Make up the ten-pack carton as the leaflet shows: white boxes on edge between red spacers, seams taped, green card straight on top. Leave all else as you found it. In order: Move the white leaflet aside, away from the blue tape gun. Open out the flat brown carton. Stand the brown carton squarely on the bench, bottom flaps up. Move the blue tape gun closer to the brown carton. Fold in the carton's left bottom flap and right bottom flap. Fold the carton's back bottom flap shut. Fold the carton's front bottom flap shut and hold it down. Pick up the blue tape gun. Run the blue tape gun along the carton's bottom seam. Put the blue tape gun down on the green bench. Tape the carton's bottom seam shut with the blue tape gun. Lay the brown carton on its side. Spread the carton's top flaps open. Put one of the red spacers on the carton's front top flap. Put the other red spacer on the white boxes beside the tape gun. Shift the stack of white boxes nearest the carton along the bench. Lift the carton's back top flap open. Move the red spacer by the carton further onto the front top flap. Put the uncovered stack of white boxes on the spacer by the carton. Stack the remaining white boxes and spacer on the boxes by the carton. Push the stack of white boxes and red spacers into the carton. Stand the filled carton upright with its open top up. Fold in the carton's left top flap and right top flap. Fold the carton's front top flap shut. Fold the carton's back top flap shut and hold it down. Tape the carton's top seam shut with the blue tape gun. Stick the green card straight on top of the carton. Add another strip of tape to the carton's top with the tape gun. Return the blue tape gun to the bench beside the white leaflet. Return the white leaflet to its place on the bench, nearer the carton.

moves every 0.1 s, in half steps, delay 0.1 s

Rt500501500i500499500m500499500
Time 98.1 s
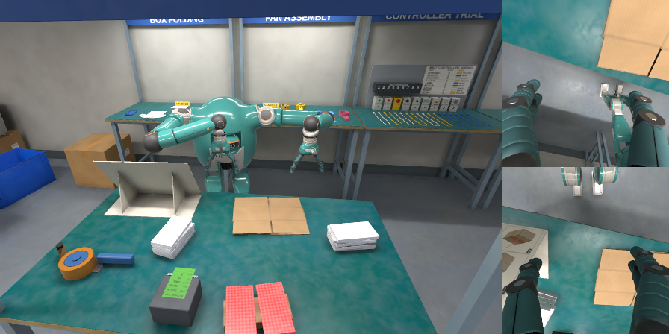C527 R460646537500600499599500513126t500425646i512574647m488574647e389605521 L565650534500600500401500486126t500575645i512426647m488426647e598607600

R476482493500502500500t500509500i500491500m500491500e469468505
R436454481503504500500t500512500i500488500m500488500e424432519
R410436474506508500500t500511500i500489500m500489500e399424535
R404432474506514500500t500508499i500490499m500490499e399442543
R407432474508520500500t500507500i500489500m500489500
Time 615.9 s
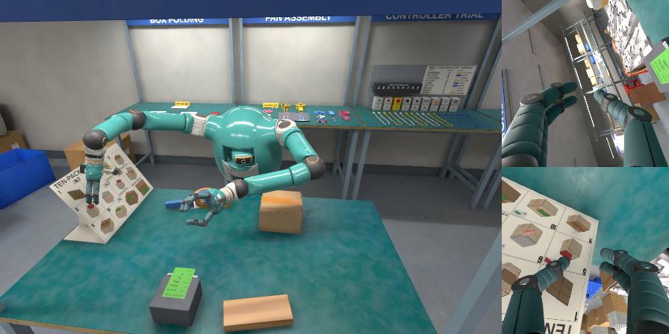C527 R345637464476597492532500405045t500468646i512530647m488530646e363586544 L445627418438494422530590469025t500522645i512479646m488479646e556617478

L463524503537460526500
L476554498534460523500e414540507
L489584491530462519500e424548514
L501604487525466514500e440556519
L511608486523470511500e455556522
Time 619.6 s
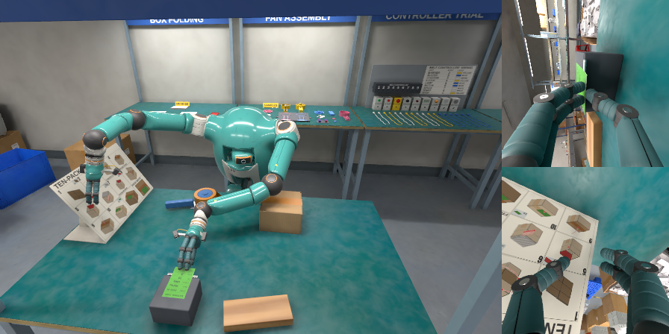C527 R345637464476597492532500405045t500468646i512530647m488530646e363586544 L442670406489524404505597524000t500508646i512492647m488493647e517640486

Lt500477487i500517491m500520490
Lt500478487i500517491
hold
hold
L501492510
L501480518
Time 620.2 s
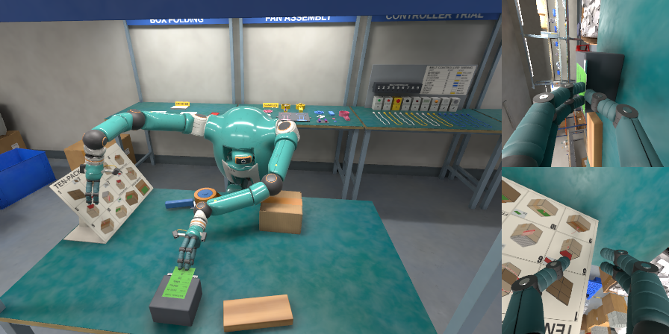C527 R345637464476597492532500405045t500468646i512530647m488530646e363586544 L442670406489524403505597523000t500506645i512494646m488494647e517640486

L504460527e518480487
L504444524
L503434523t500484491i500516492m500516492
L503436523t500488494i500513494m500513494
L501458513
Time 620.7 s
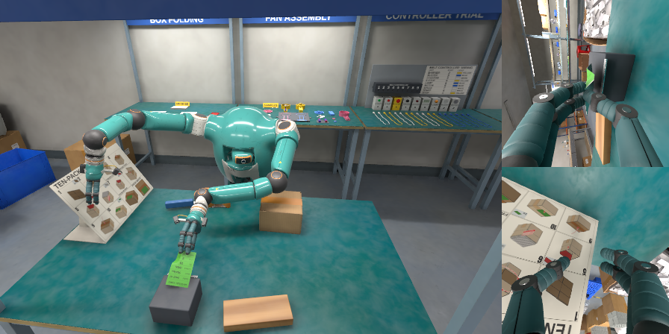C527 R345637464476597492532500405045t500468646i512530647m488530646e363586544 L442656412489524404505597524000t500505644i512493646m488495646e521635483

L500486506
L500500500
hold
hold
hold
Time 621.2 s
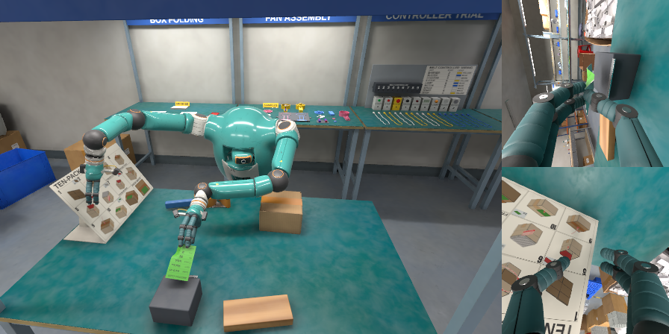C527 R345637464476597492532500405045t500468646i512530647m488530646e363586544 L443653413489524404505597524000t500505644i512493646m488495646e522633482

R541500510501492499500t500506500i500495500m500495500 L535498521500514500500e565496486
R582500520503484497500 L570494543501530499500e632494480
R602498526504480496500t500506500i500495500 L592492556501538499500t500485492i500515493m500514493e661488490
R607500529504480496500t500506500i500495500m500495500 L596492563501542499500t500483491i500516492m500516492e670478507
R607504529504480496500t500506500i500495500m500495500 L599492566503544497500t500481489i500518490m500518490e674466525
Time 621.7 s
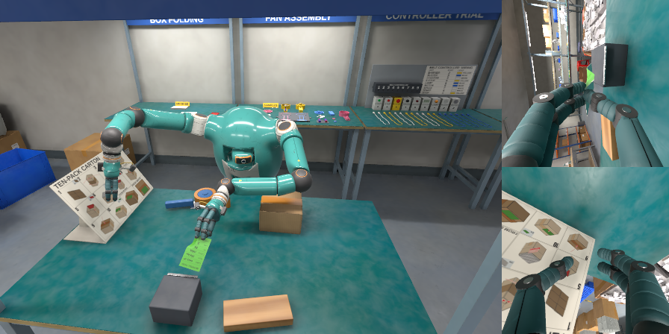C527 R363637469479597491543501410034t500474646i512525647m488526646e362584547 L457651423468525408511597523000t500505644i512493646m488495646e545632480

R606502528506478494500t500506500i500495500 L600492567503544497500e668452542
R607500529506478494500t500506500i500495500m500495500 L603492567503546497500e662440562
R607502529506478494500t500506500i500495500m500495500 L601492566501546499500e649428580
R609502528506478494500t500506500i500495500 L600488567501546499500e635422597
R609502528504478496500t500506500i500495500m500495500 L597488567503544497500e617422607
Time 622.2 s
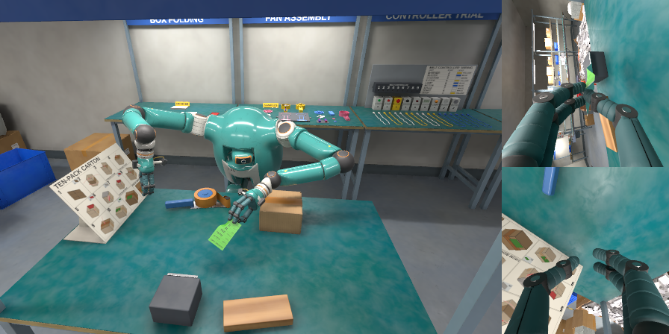C527 R392638477484598491561503421018t500483646i512518647m488519646e363582547 L484649441435527429521596518000t500505644i512493646m488495646e590618493

R596502526504482496500t500506500i500495500m500495500 L580492558503538497500e581434594
R579502520504484496500t500506500i500495500 L556494546501528499500
R571504517504486496500t500506500i500495500m500495500 L544496536501522499500
R571500517501486496500t500505500i500495500m500495500 L537496529501518499500t500484491i500516492m500515492
R575500519503484497500i500495500m500495500 L528500523501514499500t500488494i500513494m500512494
